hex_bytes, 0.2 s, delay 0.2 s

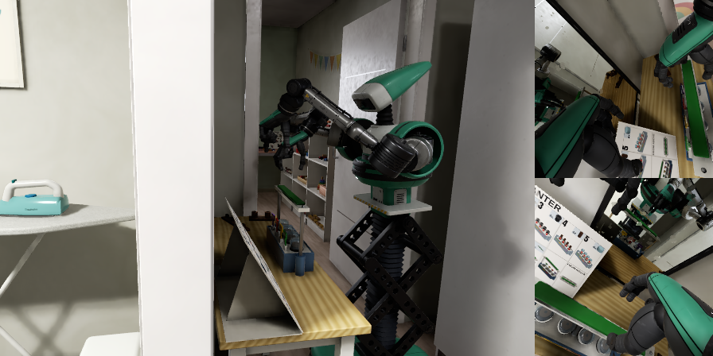R 93 204 1368, 0 100 1, -99 0 -17, 60, tips 15 9 124, 23 84 125, 6 85 125, -10 40 66, -22 39 59. L 31 125 1206, 0 100 0, 69 0 -72, 48, tips 15 -4 124, 15 -90 125, 6 -44 74, -10 -41 66, -22 -40 60. Base. Camera 549, 0 18 98, 100 -3 0

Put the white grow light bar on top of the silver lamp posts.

done
